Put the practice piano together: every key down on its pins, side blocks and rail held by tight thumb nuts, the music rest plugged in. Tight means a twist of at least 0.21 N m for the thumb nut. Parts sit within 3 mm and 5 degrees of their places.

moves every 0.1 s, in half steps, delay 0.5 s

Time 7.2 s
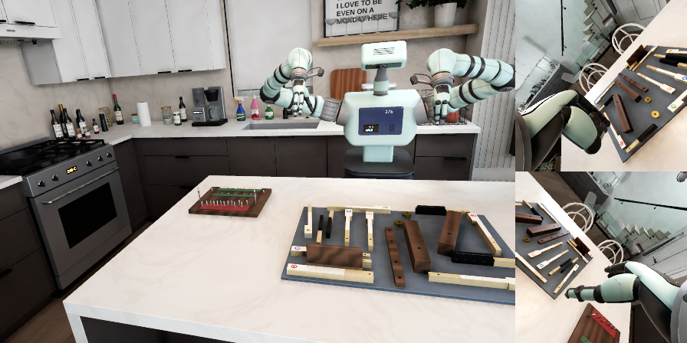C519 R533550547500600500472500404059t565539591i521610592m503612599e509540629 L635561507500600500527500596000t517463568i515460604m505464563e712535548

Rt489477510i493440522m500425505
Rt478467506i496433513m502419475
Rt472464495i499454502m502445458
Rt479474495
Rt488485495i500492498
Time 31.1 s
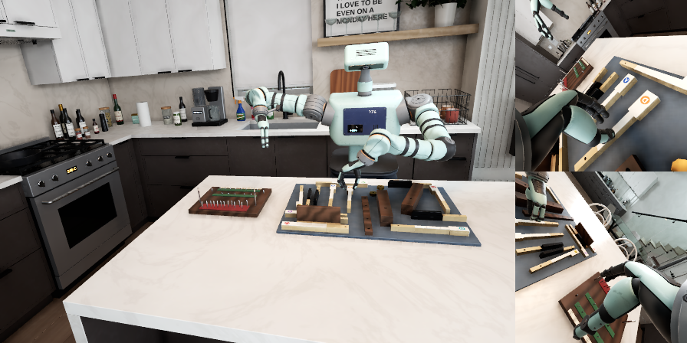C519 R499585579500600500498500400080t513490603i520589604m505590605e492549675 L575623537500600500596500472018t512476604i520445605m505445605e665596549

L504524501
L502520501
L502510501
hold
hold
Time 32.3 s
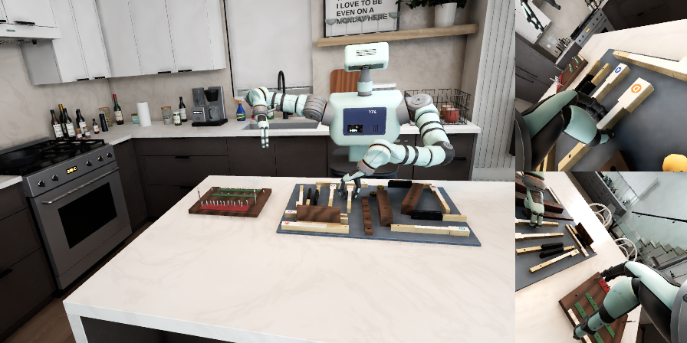C519 R499585579500600500498500400080t513490603i520589604m505590605e492549675 L576632537500600500596500472018t512476604i520445605m505445605e665601551

Lt500495498i499503499m500501499
Lt501489497i499504498m500502498
Lt501488496i499505498m500504498
Li499505498
Lt501490497i499506498m500505498
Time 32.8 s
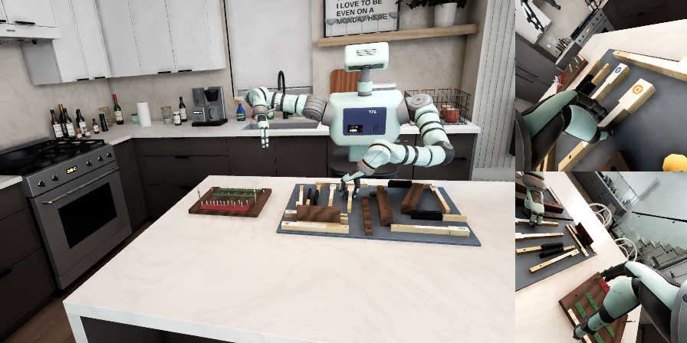C519 R499585579500600500498500400080t513490603i520589604m505590605e492549675 L576632537500600500596500472011t513473605i520450606m505451606e665601551

hold
hold
L502486501
L502472501
L502462501
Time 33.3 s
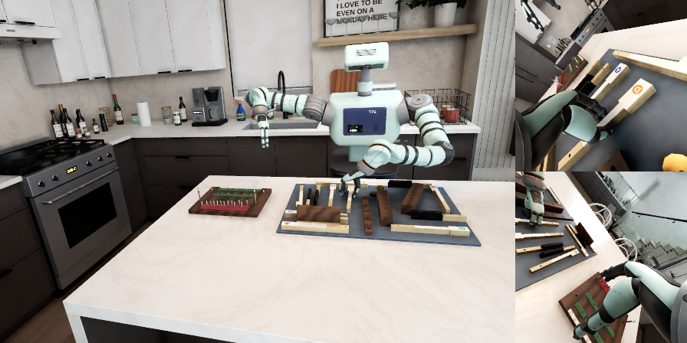C519 R499585579500600500498500400080t513490603i520589604m505590605e492549675 L576632537500600500596500472008t513471604i520451605m505450605e665601551

L502454501
L502444501501500502500
L502438501
L502438501
L502444501
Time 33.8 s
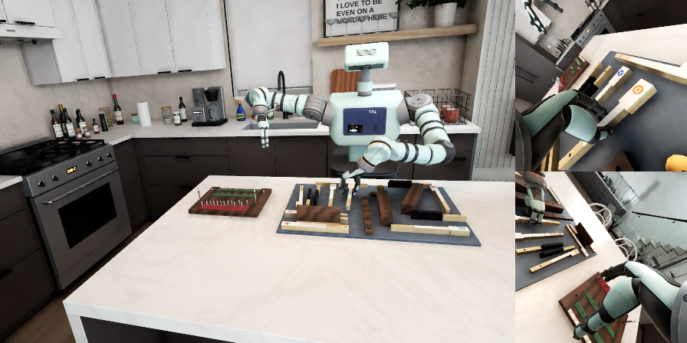C519 R499585579500600500498500400080t513490603i520589604m505590605e492549675 L576627537500600500596500472008t513471604i520451605m506450605e665598550

L503454503
L502464501
L502478501
hold
hold
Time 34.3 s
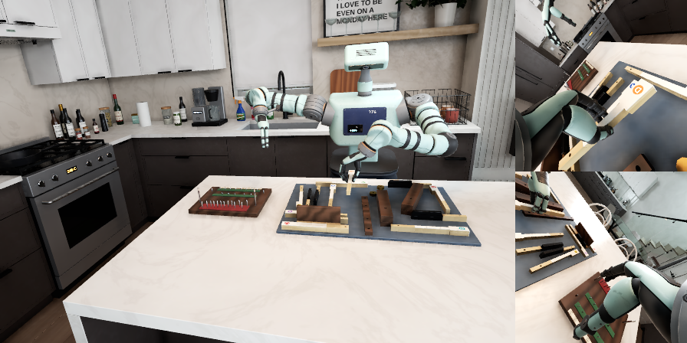C519 R499585579500600500498500400080t513490603i520589604m505590605e492549675 L576612537500600500596500472008t513471604i520451605m506450605e664589547

hold
B500497500
B500490500
B501479500
B501468500
B501458501
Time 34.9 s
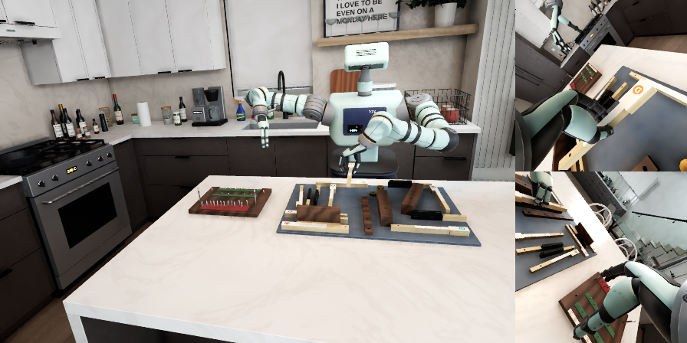C519 R499585579500600500498500400080t513490603i520589604m505590605e492549675 L576608537500600500596500472008t513471604i520451605m506450605e664586546

B501449501
B501442500
B501438500
B501435501
B501434501
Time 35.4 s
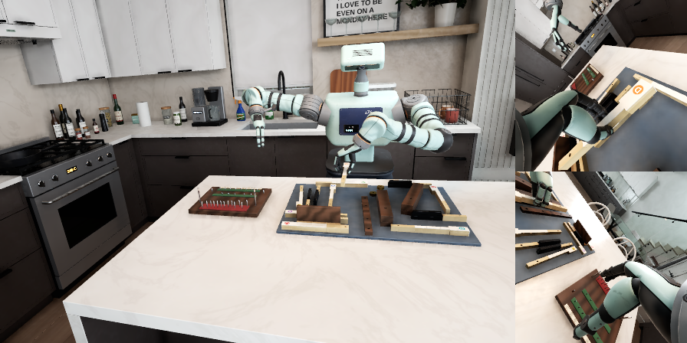C519 R490584581499600500498500400080t513490603i520589604m505590605e479549678 L566608539499600500596501472008t513471604i520451605m506450605e651586549

B502436501
B502439500
B501444500
B501452500
B501461501
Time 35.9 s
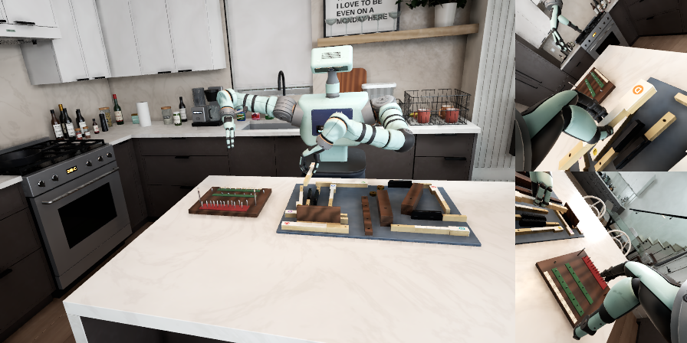C519 R457585590500600500498500400080t513490603i520589604m505590605e446549687 L534608548500600500596500473008t513471604i520451605m506450605e619586558

B500471501
B500481500
hold
hold
hold
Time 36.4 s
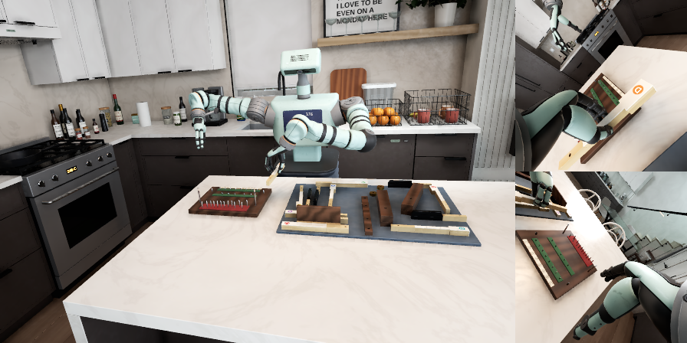C519 R427585597500600500498500400080t513490603i520589604m505590605e418549693 L504608555500600500596500473008t513471604i520451605m506450605e592586565

hold
hold
hold
hold
hold
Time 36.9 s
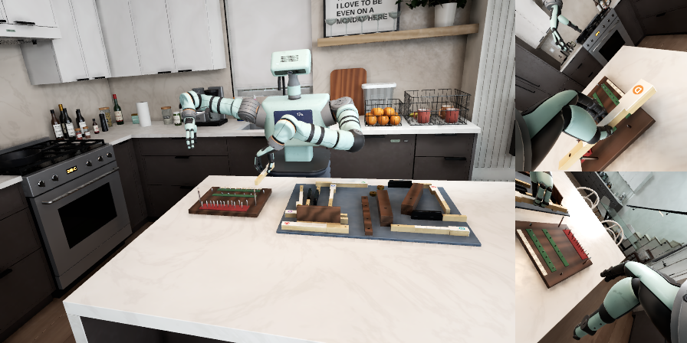C519 R422584599500600500498500400080t513490603i520589604m505590605e414549694 L498608557500600500596500473008t513471604i520451605m506450605e587586567

hold
hold
L489492499
L473488493t502490497i499505499m499505498
L457492487498498501500
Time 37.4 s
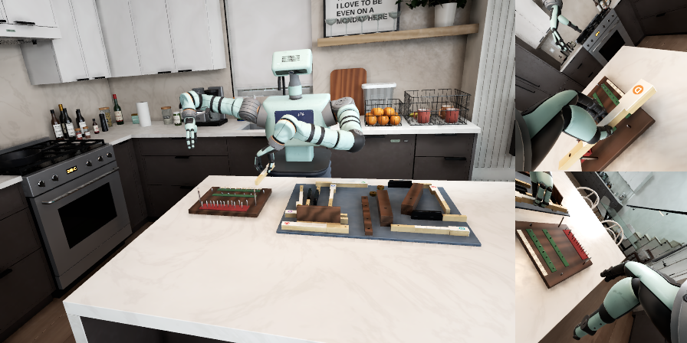C519 R421585599500600500498500400080t513490603i520589604m505590605e414549695 L498608557500600500596500473008t513471604i520451605m506450605e587586567

L445502480
L435516476498498499500
L433528477
L446536484498498501500
L462540490
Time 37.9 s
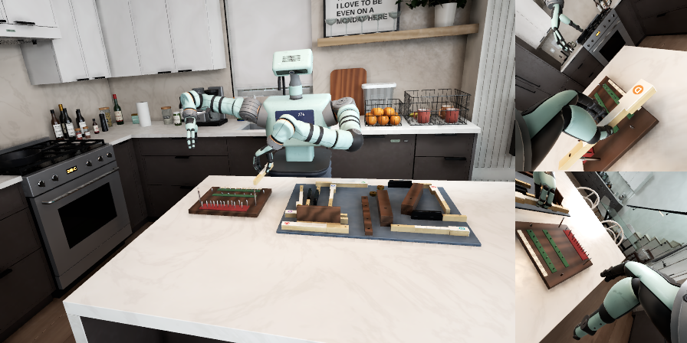C519 R422585599500600500498500400080t513490603i520589604m505590605e414549695 L494607555500600500596500473008t513471604i520451606m506450605e580584567

L481536493496498501500
L495526497
L501514502
hold
hold
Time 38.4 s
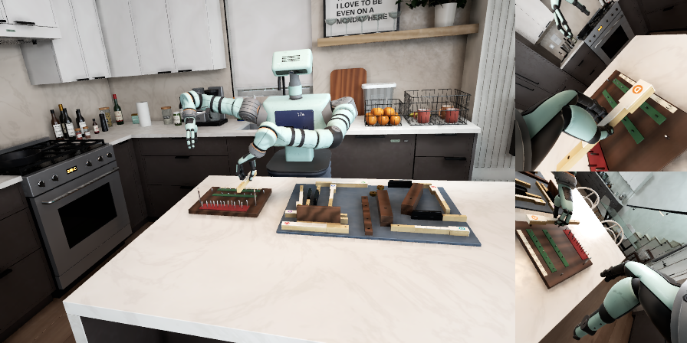C519 R422585599500600500498500400080t513490603i520589604m505590605e414549695 L477614550501600500597499474008t513471604i520451606m505450605e562583573

L502496501
hold
hold
L507498504502500501500
L510502506504502501500
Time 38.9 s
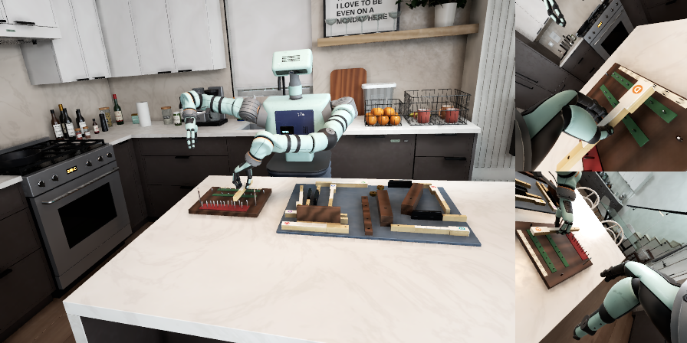C519 R422585599500600500498500400080t513490603i520589604m505590605e414549695 L475620549501600499597499475008t513471604i520451606m505450605e561584574

L510502506504504501500
L508502506504502501500
L505500505504502499500
hold
L503496503500500500500
hold
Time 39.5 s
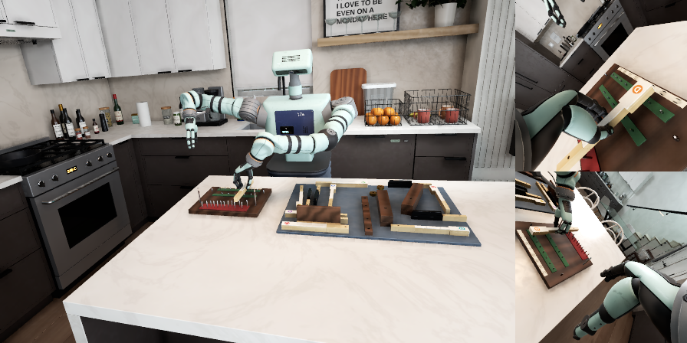C519 R422585599500600500498500400080t513490603i520589604m505590605e414549695 L476621549500600501596500474008t513471604i520451606m505450605e562585574

hold
L505498503t500490497i499506498
L505500503499500498500
L505502503
L503502503
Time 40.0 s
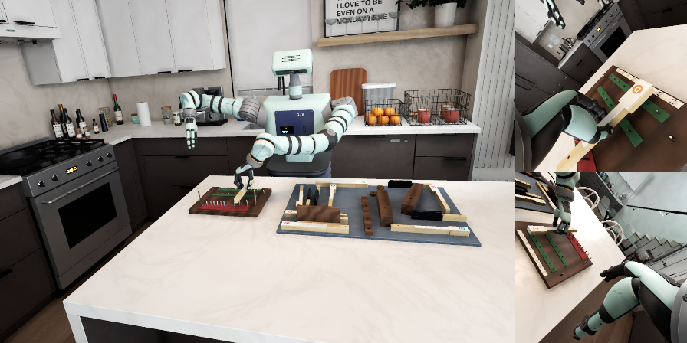C519 R422585599500600500498500400080t513490603i520589604m505590605e414549695 L477621550501600503596500473008t513471604i520451606m505450605e562585574

L503504503
L502504501
L502502501
hold
hold
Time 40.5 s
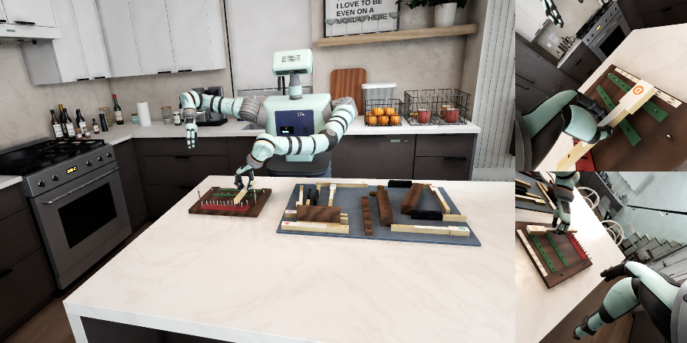C519 R422585599500600500498500400080t513490603i520589604m505590605e414549695 L477622550502600503596499473008t512471604i520451606m505450605e562586574

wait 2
L503496503498498501500
hold
L502500501500498500500
L502504501
L503506503
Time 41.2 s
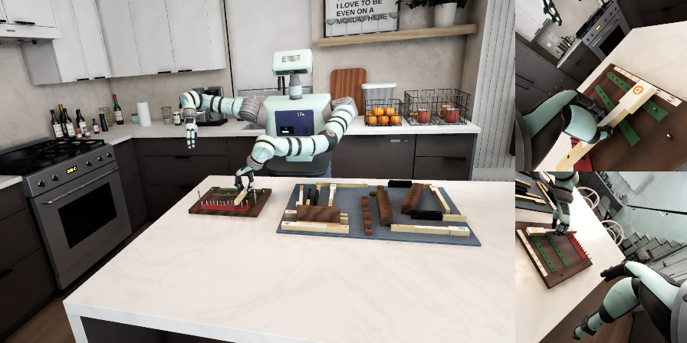C519 R422585599500600500498500400080t513490603i520589604m505590605e414549695 L477623550502600503596499473008t513471604i520451606m505451605e562586575

L503504503
L502506501
L502508501
hold
L505500503
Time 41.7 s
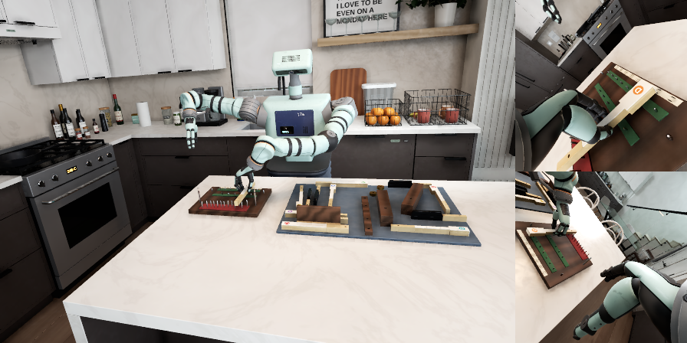C519 R422585599500600500498500400080t513490603i520589604m505590605e414549695 L477624550502600502597499474008t512471604i520451606m505450605e562587575

hold
hold
hold
L502500501
L502504501
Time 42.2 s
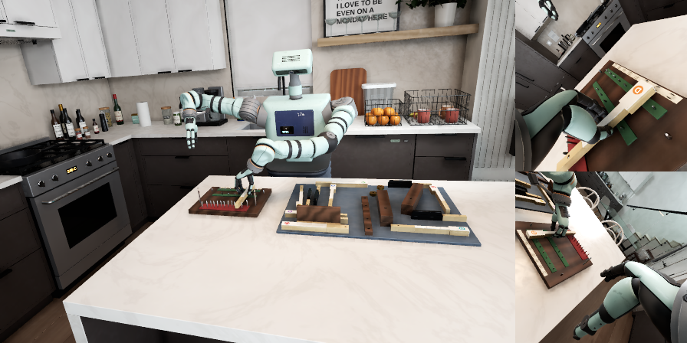C519 R422585599500600500498500400080t513490603i520589604m505590605e414549695 L477627550502600502597499474008t512471604i520451606m505451605e562588575

L503504503
hold
hold
Lt501493498i499504499m500503499
Lt500498500i500501500m500501500
Lt500501500i500499500m500499500
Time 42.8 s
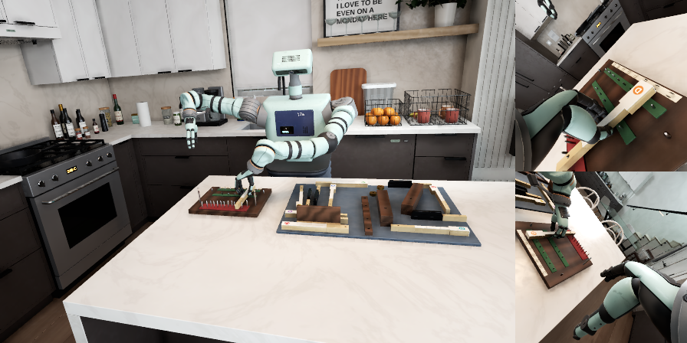C519 R422585599500600500498500400080t513490603i520589604m505590605e414549695 L477628550502600502597499475008t512471604i520451606m505451605e562589575

Lt500501500i500499500m500499500
Lt500502500i500498500m500498500
Lt500502500i500497500m500497500
Lt500503500i500497500m500497500
Lt500502500i500496500
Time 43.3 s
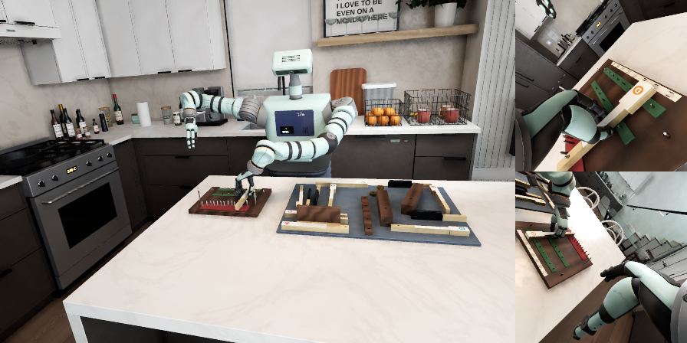C519 R422585599500600500498500400080t513490603i520589604m505590605e414549695 L477628550502600502597499474010t512472605i520450606m505450605e562589575

hold
Lt501500500m500499500
Li500500499
hold
hold
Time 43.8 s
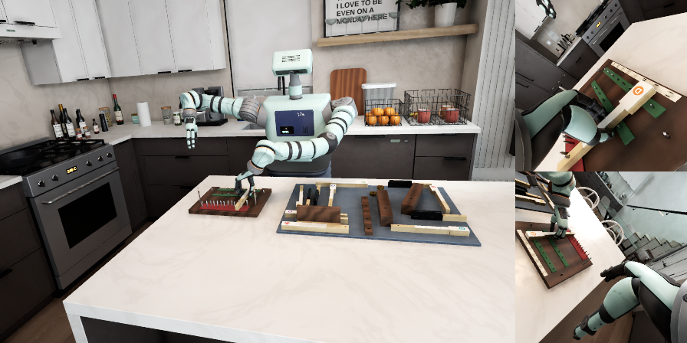C519 R422585599500600500498500400080t513490603i520589604m505590605e414549695 L477628550502600502597499474017t512476605i520446606m505446605e562589575

hold
L506478500
L515460500
L544466500
L577480499501500502500
L599490499501500502500
L610494499500500500500
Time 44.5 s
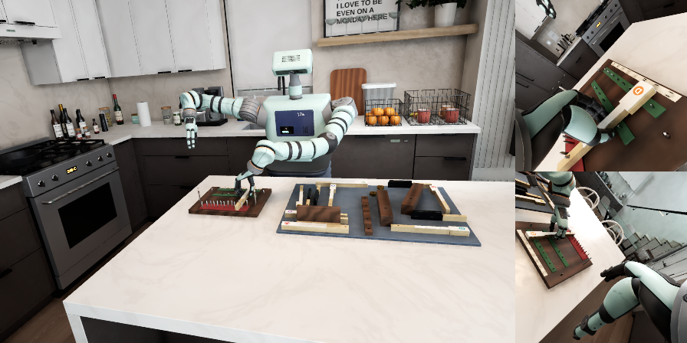C519 R422585599500600500498500400080t513490603i520589604m505590605e414549695 L477626550502600502597499474018t513476605i520445605m505445605e562588575

L613496498500498500500
L612498498
L612500498
L612498498502500499500
L611498496
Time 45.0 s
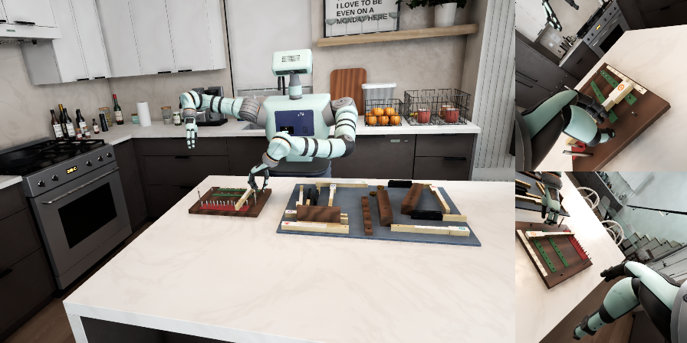C519 R422585599500600500498500400080t513490603i520589604m505590605e414549695 L497622549501600501597500475018t513476605i520445605m505445605e584593569

L613498496500500500500
L613498498
L612498498
L601498497
L589500498502498499500
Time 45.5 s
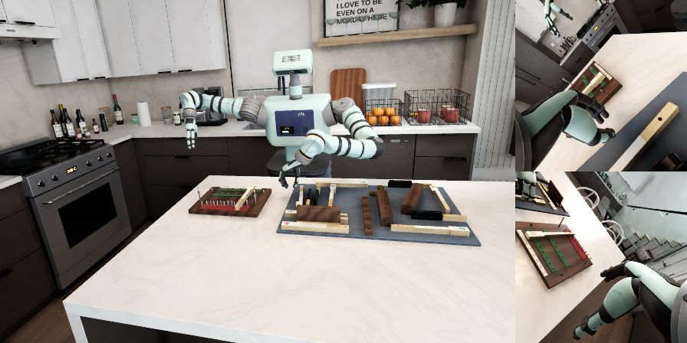C519 R422585599500600500498500400080t513490603i520589604m505590605e414549695 L527622548500600500597500476018t513476605i520445605m505445605e612596571

L566504498
L544506500
L523504500499500498500
hold
hold
